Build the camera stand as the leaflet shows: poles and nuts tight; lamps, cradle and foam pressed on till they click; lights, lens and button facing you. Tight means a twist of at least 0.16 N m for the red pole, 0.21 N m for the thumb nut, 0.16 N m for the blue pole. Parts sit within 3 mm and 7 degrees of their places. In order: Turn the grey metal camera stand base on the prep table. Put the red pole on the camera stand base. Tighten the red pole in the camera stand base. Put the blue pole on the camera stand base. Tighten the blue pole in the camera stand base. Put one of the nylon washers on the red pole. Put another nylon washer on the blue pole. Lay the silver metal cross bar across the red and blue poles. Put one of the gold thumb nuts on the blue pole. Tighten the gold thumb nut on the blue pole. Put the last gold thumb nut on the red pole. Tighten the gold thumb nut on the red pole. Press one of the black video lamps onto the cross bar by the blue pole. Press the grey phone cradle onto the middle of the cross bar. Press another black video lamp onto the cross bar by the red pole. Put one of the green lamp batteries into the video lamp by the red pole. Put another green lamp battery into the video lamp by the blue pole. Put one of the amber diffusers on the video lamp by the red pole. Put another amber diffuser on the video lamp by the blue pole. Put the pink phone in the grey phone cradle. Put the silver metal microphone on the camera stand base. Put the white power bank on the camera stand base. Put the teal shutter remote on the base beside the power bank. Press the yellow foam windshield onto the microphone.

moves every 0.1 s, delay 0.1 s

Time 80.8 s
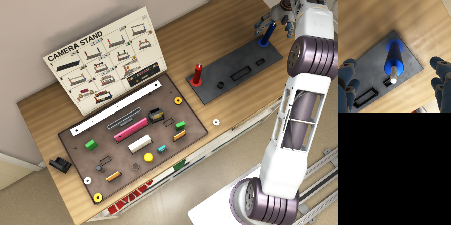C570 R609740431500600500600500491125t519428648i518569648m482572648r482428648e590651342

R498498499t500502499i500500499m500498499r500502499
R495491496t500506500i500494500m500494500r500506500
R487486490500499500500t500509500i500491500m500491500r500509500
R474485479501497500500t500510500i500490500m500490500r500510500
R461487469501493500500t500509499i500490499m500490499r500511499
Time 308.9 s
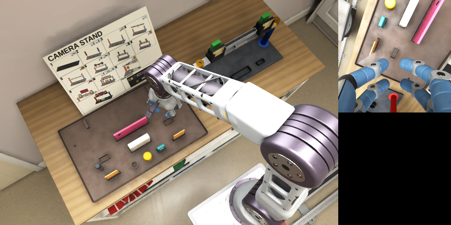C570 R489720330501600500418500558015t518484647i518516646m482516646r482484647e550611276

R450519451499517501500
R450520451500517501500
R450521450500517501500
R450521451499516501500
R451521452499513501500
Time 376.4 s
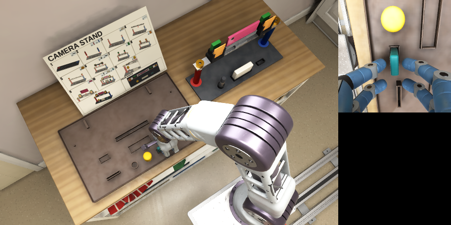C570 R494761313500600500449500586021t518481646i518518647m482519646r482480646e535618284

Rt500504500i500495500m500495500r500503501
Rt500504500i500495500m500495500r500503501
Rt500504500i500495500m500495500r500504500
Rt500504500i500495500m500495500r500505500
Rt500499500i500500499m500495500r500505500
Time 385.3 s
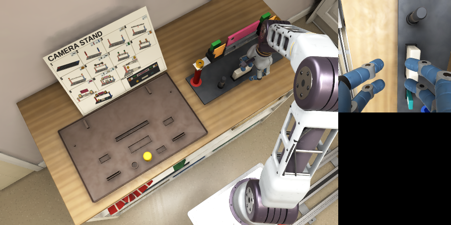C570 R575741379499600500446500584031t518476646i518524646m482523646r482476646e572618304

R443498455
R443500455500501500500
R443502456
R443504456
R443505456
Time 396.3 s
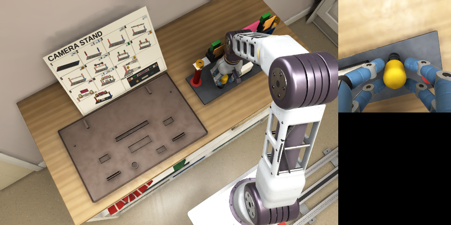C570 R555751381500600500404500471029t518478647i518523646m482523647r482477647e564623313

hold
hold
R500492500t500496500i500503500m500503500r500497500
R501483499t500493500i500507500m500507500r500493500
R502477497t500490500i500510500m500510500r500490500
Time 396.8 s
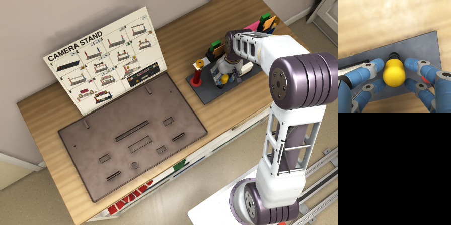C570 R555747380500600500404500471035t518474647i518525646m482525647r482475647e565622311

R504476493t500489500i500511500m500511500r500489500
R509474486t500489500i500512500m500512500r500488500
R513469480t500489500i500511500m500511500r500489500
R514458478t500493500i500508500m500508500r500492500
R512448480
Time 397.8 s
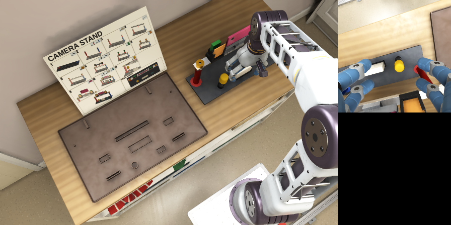C570 R564709366500600500404500472069t518457647i518542646m482542647r482458647e571609279

R501495499
hold
hold
hold
hold
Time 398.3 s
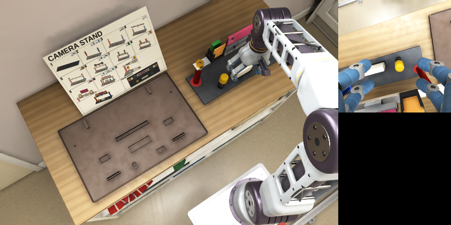C570 R564708366500600500404500472069t518457647i518542646m482542647r482458647e571609279

hold
hold
hold
hold
hold
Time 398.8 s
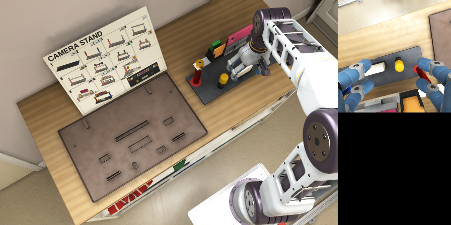C570 R564708366500600500404500472069t518457647i518542646m482542647r482458647e571609279

done
